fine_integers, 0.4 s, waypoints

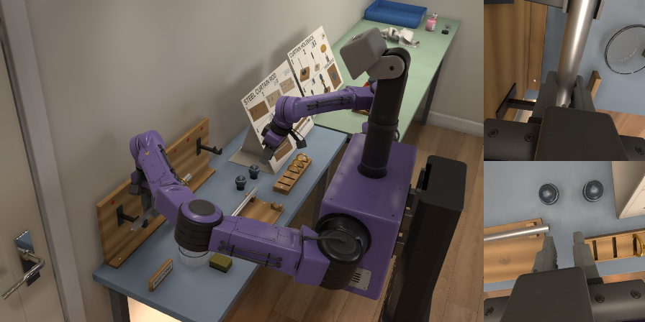R 413 -309 142, 30 -2 -95, -8 -100 0, 24. L 604 95 150, 0 0 -100, -100 8 0, 21. Base. Camera -23 1049 1073, 30 -78 -55, -92 -38 4
41326,-30899,14225,30916,-1288,4812,2423,60415,9484,15034,21283,-23091,14,2087,0,0,0

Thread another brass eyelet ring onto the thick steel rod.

35551,-42382,11217,31362,-1280,529,2423,60350,9510,14952,21300,-23053,-2,0,3,1,-2
